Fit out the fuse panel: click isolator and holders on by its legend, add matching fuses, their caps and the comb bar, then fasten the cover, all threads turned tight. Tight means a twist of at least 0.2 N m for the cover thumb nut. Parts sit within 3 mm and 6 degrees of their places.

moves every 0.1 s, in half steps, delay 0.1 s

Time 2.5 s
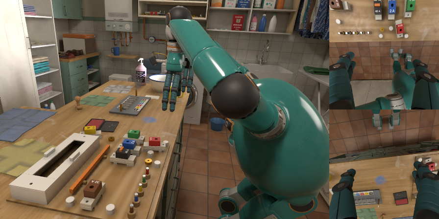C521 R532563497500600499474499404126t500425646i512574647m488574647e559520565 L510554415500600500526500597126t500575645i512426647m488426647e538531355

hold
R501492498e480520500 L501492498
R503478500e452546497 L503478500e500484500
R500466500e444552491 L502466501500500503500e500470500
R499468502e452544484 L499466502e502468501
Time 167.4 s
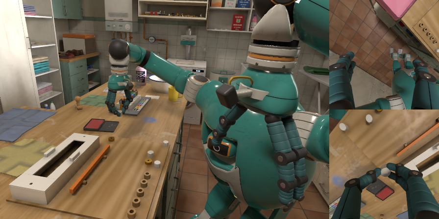C521 R461579451498600498424498434011t500486644i512513646m488515646e478537519 L535547321500600500455499589126t500575645i512426647m488426647e596524295

R487500632500538500500t500517492i500486494m500484493
R487500632502536501500t500514494i500489496m500487495
R490498632502536501500i500488495m500486494
R490500632502536501500i500489496m500487495e591500545
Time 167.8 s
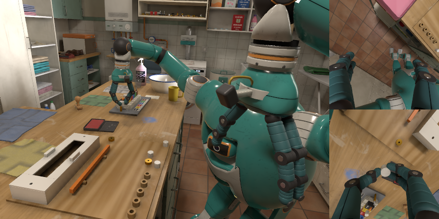C521 R458579479498600498409497458011t500486645i512513646m488515646e499536538 L535547321500600500455499589126t500575645i512426647m488426647e596524295

R488500631500536500500t500516493i500487495m500485494e581504535
R488500631500534500500t500515493i500488495m500486494e571502525
R488500631503534500500t500514494i500489496m500487495e563498516
R488500631503532500500t500516493i500487495m500485494e552498511
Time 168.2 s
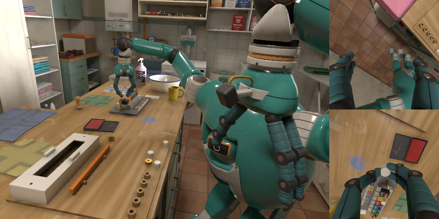C521 R456579507497600498402497483011t500486645i512513646m488515646e517536546 L535547321500600500455500589126t500575645i512426647m488426647e596524295

R488500631502530501500t500518491i500485494m500483493e538500508
R488500631502528501500t500521490i500483493m500482492e528500506
R488500631502526501500i500484493e516498502
R488502631502524501500t500520490e504500501
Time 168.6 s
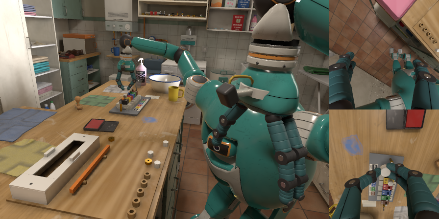C521 R453579536497600499400497505011t500486645i512513646m488515646e526536548 L535547321500600500455500589126t500575645i512426647m488426647e596524295

R488506628502520501500e493500500
R489520609502514501500e487502498
R490534585502510501500e484506498
R493540554
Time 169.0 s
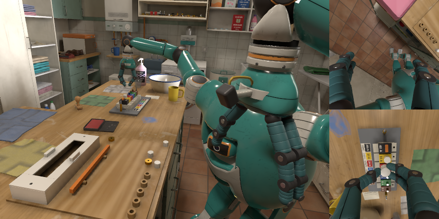C521 R451582561497600499402497518011t500486645i512513646m488514646e525536548 L535548321500600500455500589126t500575645i512426647m488426647e596524295

R494540528
R497528510t500518492i500486494m500484493
R499512502t500514494i500489496m500487495
hold
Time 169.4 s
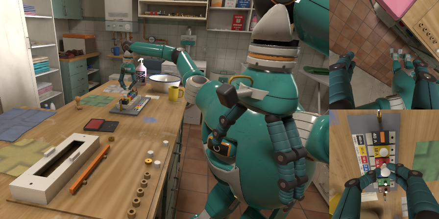C521 R450589567496600500402496520011t500486645i512513646m488515646e524538548 L535547321500600500455500589126t500575645i512426647m488426647e596524295

Rt500514494
hold
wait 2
R498514499
R498528499
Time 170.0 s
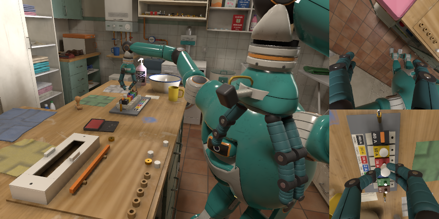C521 R450589567496600500402496520011t500486645i512513646m488515646e524538548 L535547321500600500455500589126t500575645i512426647m488426647e596524295

R498528499
R500520500
R500512500
R500508500
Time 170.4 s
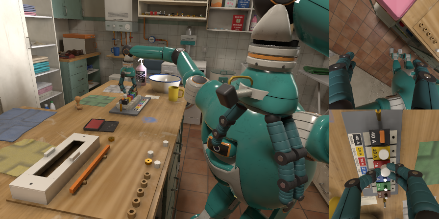C521 R450595567496600500402496520011t500486645i512513646m488515646e524538548 L535547321500600500455500589126t500575645i512426647m488426647e596524295

hold
hold
R500500500
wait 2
R500508500
R500514500
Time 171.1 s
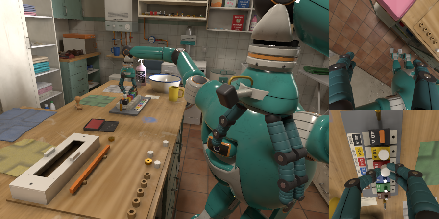C521 R450596567496600500402496520011t500486645i512513646m488515646e524538548 L535547321500600500455500589126t500575645i512426647m488426647e596524295

R500516500
R500516500
R500514500
R497518500t500516493i500487495m500485494
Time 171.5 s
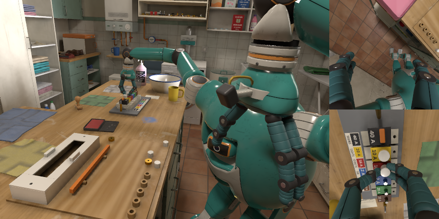C521 R450598567496600500402496520011t500486645i512513646m488514646e524539548 L535547321500600500455500589126t500575645i512426647m488426647e596524295

R497522500t500518491i500486494m500484493
R499522502t500521489i500484493m500484493
Rm500484494
R497520500t500521490
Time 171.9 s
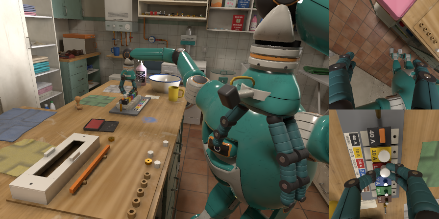C521 R450599567495600500402495520010t500486644i512512645m488514645e524539548 L535548321500600500455499589126t500575645i512426647m488426647e596524295

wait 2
R497510500t500511496i500492498m500492498
R497500500t500499500i500499500m500499500
R497498500t500499500i500501500m500501500
R500496500t500498500i500503500m500503500
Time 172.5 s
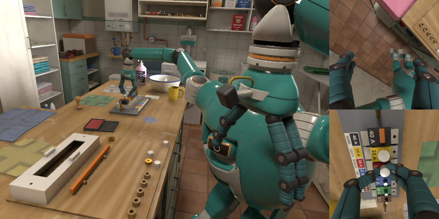C521 R450598567496600500402496520013t500483645i512513646m488514646e524539548 L535548321500600500455500589126t500575645i512426647m488426647e596524295

R500492500t500498500i500504500m500504500
R498484499t500493500i500510500m500509500
R501462496t500490500i500512500m500510500
R502442487500498500500i500509501m500507501
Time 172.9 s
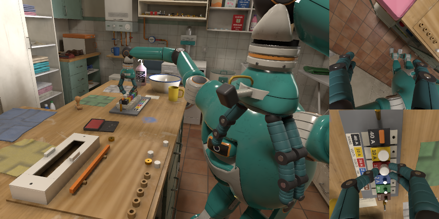C521 R450596566496600500402496519025t500478645i512520646m488521646e524538548 L535547321500600500455500589126t500575645i512426647m488426647e596524295

R506428462500490500500t500496501m500504501e507494500
R508428432498480499500e509496502
R511448407500468497500e512498501
R512474392501456498500
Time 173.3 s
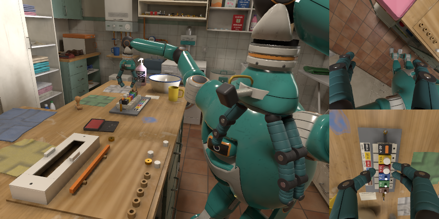C521 R451581556496600499400496509037t500472646i512526647m488526647e526537548 L535547321500600500455500589126t500575645i512426647m488426647e596524295

R512492385500446500500
R514498383498442499500
R514502383500438497500
R513502381500436497500e474508498
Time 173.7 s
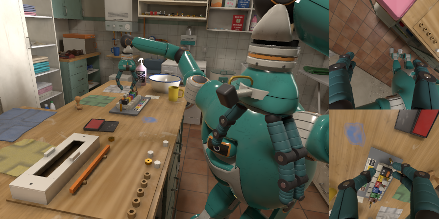C521 R454579532497600499405497470037t500472646i512526647m488526647e527537548 L535547321500600500455500589126t500575645i512426647m488426647e596524295

R513500381498440499500e464510496
R512500385498444499500e456506492
R511502394500450497500
R511500404498460499500
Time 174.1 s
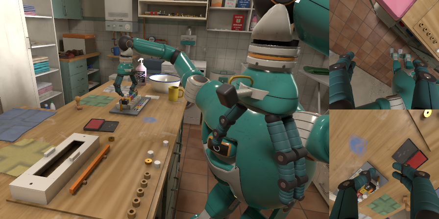C521 R457579507498600499427498432037t500472646i512526647m488526647e520538547 L535547321500600500455500589126t500575645i512426647m488426647e596524295

R510500415498470499500
R509500430498478499500
R505502459
R501500486
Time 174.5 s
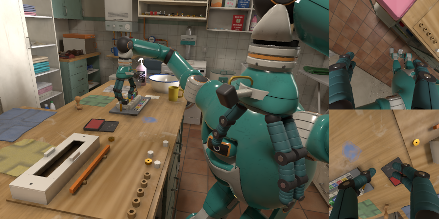C521 R460579490499600499442498418037t500472646i512526647m488526647e510537544 L535547321500600500455500589126t500575645i512426647m488426647e596524295

hold
hold
B499500499
B494495494
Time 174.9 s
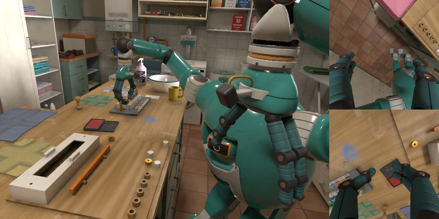C521 R460579489499600498442498418037t500472646i512526647m488526647e509537543 L535547321500600500455500589126t500575645i512426647m488426647e596524295

B484488485
B472480476
B463474468
B460472465
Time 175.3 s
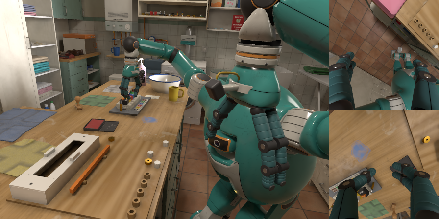C521 R467579504499600498438498422037t500472646i512526647m488526647e517537553 L533548333500600501459499591126t500575645i512426647m488426647e594524302

B461473465
B467476470
B476482478
B488491489
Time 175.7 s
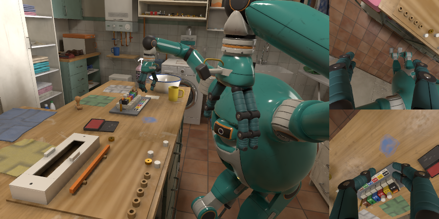C521 R485579533499600498431498428037t500472646i512526647m488526647e540537577 L534547356500600500468500595126t500575645i512426647m488426647e591524319

hold
R496500492
hold
hold
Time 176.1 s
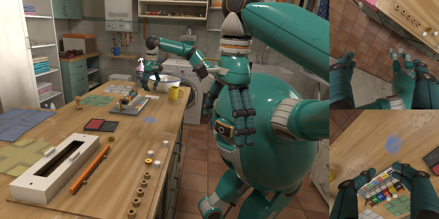C521 R487579535499600498430498429037t500472646i512526647m488526647e545537581 L534548357500600500469500595126t500575645i512426647m488426647e590524322

hold
hold
hold
R495500466
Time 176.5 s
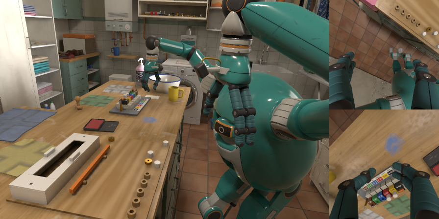C521 R487579535499600498430498429037t500472646i512526647m488526647e544537581 L534547358500600500469500595126t500575645i512426647m488426647e590524322

R491500431
R489500397500494500500
R490500376500486500500
R493500368500480500500
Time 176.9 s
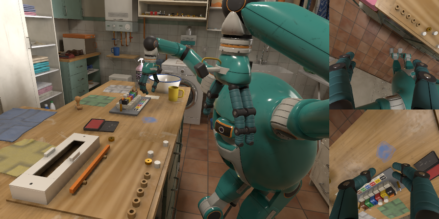C521 R485579519499600498432498427037t500472646i512526647m488526647e534536578 L534547358500600500469500595126t500575645i512426647m488426647e590524322

R497500366500478500500
R501500367500474500500e396496421
R506502368500470500500
R511500367500468500500
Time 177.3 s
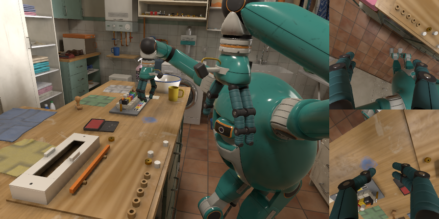C521 R485579491499600499446499416037t500472646i512526647m488526647e510536563 L534547358500600500469500595126t500575645i512426647m488426647e590524322

R515500367498466499500
R517500369498464499500e434494384
R522502369500464500500
R524500369500466500500
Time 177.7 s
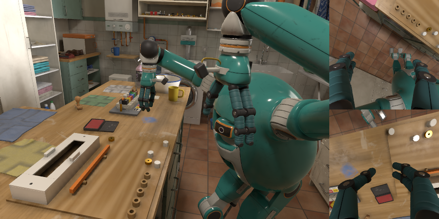C521 R488579462500600500469500405037t500472646i512526647m488526647e493536539 L534547358500600500469500595126t500575645i512426647m488426647e590524322

R526500370500468500500
R526502370499468502500e482496370
R526508373499470502500e495494372
R525532382499474502500
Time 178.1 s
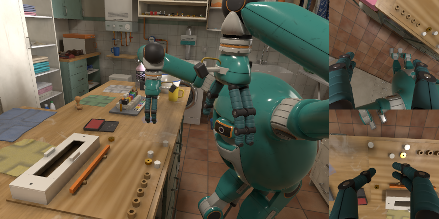C521 R494579434500600500493500400037t500472646i512526647m488526647e486535510 L534547358500600500469500595126t500575645i512426647m488426647e590524322

R521560397500476500500
R512578429498482499500
R506584465497490500500
R501572488
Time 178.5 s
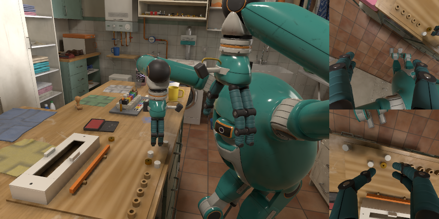C521 R497592415500600501508501400037t500472646i512526647m488526647e486540488 L534548358500600500469500595126t500575645i512426647m488426647e590524322

R501554498
R500530500
R500514500
hold
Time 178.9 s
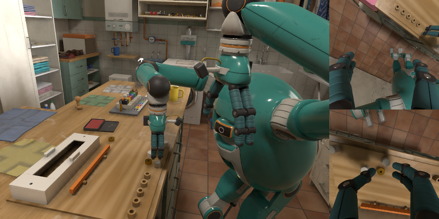C521 R498602415500600500509500400037t500472646i512526647m488526647e485547487 L534547358500600500469500595126t500575645i512426647m488426647e590524322

hold
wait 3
R507498498
R512496494e504488491
R509498494
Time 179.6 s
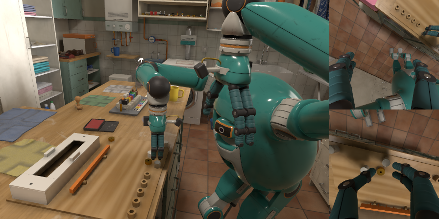C521 R498602414500600500509500400037t500472646i512526647m488526647e485547487 L534547358500600500469500595126t500575645i512426647m488426647e590524322

R502502497
hold
hold
R500500500
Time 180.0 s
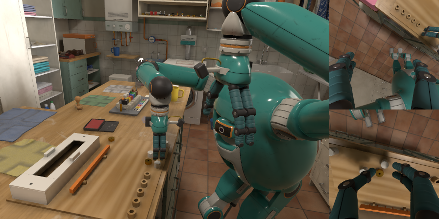C521 R499602414500600500509500400037t500472646i512526647m488526647e485546486 L534547358500600500469500595126t500575645i512426647m488426647e590524322

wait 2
R500520500t500506500i500495500m500495500
R500538500
R500540500t500506500i500495500m500495500
R500532500t500506500i500495500m500495500
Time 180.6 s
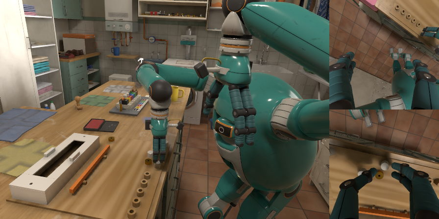C521 R499606414500600500509500400030t500477646i512523647m488523647e485548486 L534547358500600500469500595126t500575645i512426647m488426647e590524322

R500524500t500506500i500495500m500495500
R500516500t500506500i500495500m500495500
R500508500t500506500i500495500m500495500
Rt500501500i500495500m500499500
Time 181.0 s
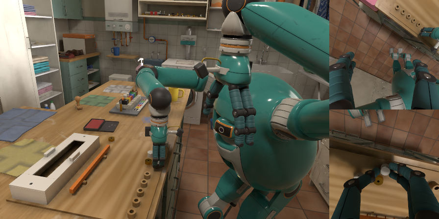C521 R499612414500600500509500400018t500483646i512518647m488518647e484551486 L534547358500600500469500595126t500575645i512426647m488426647e590524322

Rt500505498i500497499m500497499
Rt500514494i500491496m500490496
Rt500522489i500485493m500483493
Rt500523488i500483493m500482493
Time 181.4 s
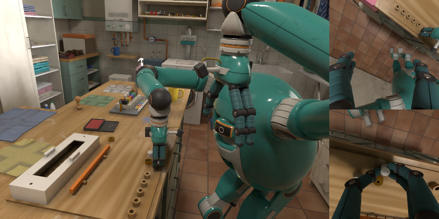C521 R499612414500600500509500400014t500485646i512516647m488517647e484552486 L534547358500600500469500595126t500575645i512426647m488426647e590524322

R500494500m500481492
R500468500
R499436502i500483493
R499404504501506498500
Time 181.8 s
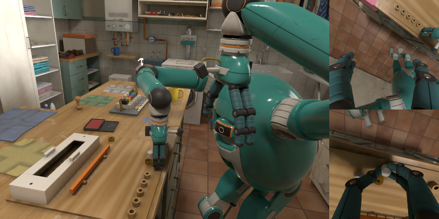C521 R499610414500600500509500400011t500487644i512515646m488516646e484550486 L534547358500600500469500595126t500575645i512426647m488426647e590524322

R496386512501514498500e511434508
R490390537500522500500
R480408567500526500500
R472442596500530500500
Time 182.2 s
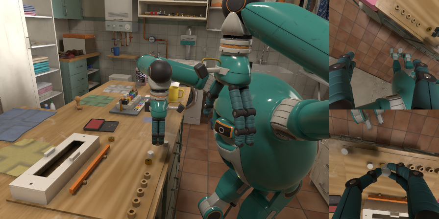C521 R498588417500600500500500400011t500487644i512515646m488516646e486538490 L534548358500600500469500595126t500575645i512426647m488426647e590524322

R466472614500534500500
R466492621500538500500e506494624
R466498621500540500500e516496626
R466500621500542500500e526500623
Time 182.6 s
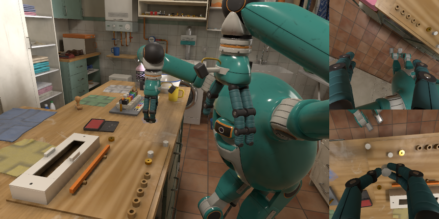C521 R492579440500600499475499403011t500487644i512515646m488516646e486535513 L534547358500600500469499595126t500575645i512426647m488426647e590524322

R464500623500542500500e535504618
R466500621500544500500e544504612
R466500621501546498500e552506605
R466498621500546500500e559506598
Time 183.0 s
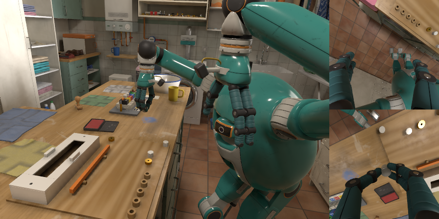C521 R484580466499600498446498416011t500487644i512515646m488516646e493535539 L534547358500600500469499595126t500575645i512426647m488426647e590524322

R467500622502546501500e565504590
R467500622502546501500
R466500621500546500500
R464500620500546500500
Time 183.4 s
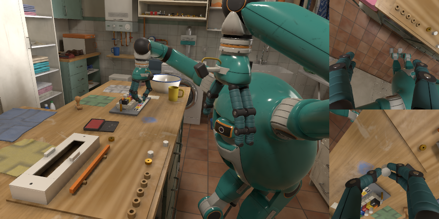C521 R477580492499600498421498439011t500487644i512515646m488516646e507536560 L534547358500600500469499595126t500575645i512426647m488426647e590524322

R466500621502546501500
R466500621502544501500
R466500621502542501500
R466500621502540501500t500520490
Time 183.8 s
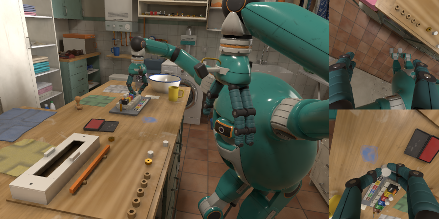C521 R469579518498600499405498469011t500487644i512515646m488516646e521537571 L534547358500600500469499595126t500575645i512426647m488426647e590524322

R467500622502538501500
R467500622500536503500
R467500620500534503500
R467504620502530501500
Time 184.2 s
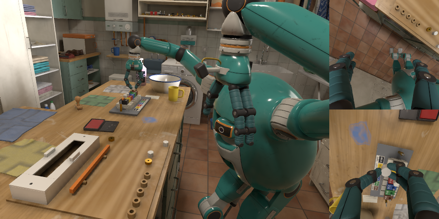C521 R462579545497600499400497498011t500487644i512515646m488516646e529537576 L534547358500600500469500595126t500575645i512426647m488426647e590524322

R466510617502526501500
R471522600502520501500
R478534578502512501500
R484540548
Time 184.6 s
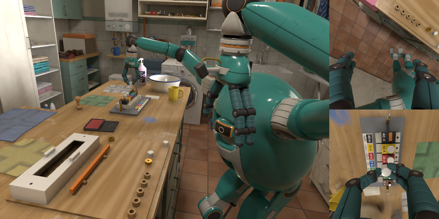C521 R455582569496600500402497517011t500487644i512515646m488516646e529538576 L534547358500600500469500595126t500575645i512426647m488426647e590524322

R492540524
R496526509
R499512502
hold
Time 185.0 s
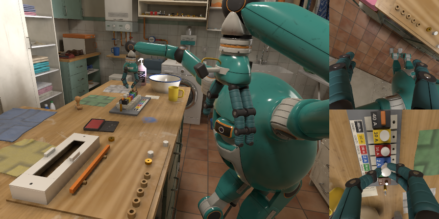C521 R453589576496600500402496519011t500487644i512515646m488516646e529539576 L534547358500600500469500595126t500575645i512426647m488426647e590524322

hold
hold
hold
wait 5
R498514499
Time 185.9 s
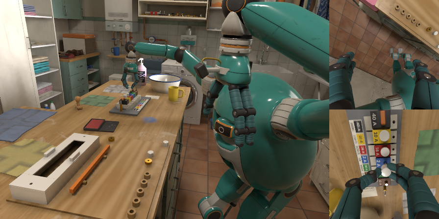C521 R453589576496600501402496519011t500487644i512515646m488516646e529539576 L534547358500600500469500595126t500575645i512426647m488426647e590524322

R497526498
R497526498
R498520499t500519491m500480491
R500514500
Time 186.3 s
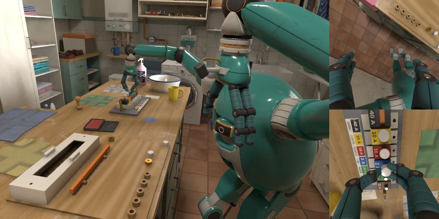C521 R452594576496600501402496519011t500487644i512515646m488516646e528539576 L534547358500600500469500595126t500575645i512426647m488426647e590524322

R500510500
hold
hold
hold
R500506500
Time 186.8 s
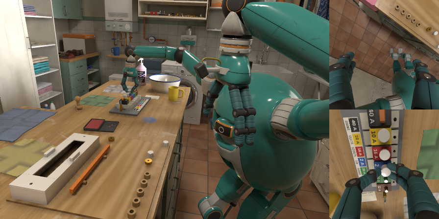C521 R452596576496600501402496519011t500487645i512514646m488515646e528539576 L534547358500600500469500595126t500575645i512426647m488426647e590524322

R500514500
R502518501
R500516500
R500518500
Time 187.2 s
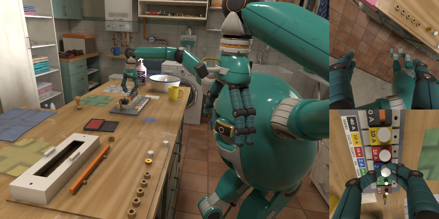C521 R452598576496600501402496519010t500487645i512514646m488515646e529539576 L534547358500600500469500595126t500575645i512426647m488426647e590524322

R500522500
R500524500t500520491m500482493
R499526502t500521489m500484494
hold
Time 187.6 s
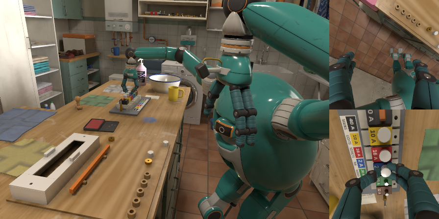C521 R452598576495600501402495519010t500487644i512514645m488515645e529539576 L535548357500600500470499595126t500575645i512426647m488426647e590524322

hold
hold
R499514502t500511496i500492498m500491498
R500504500t500500501i500499500m500499500
R500502500t500499500i500501500m500501500
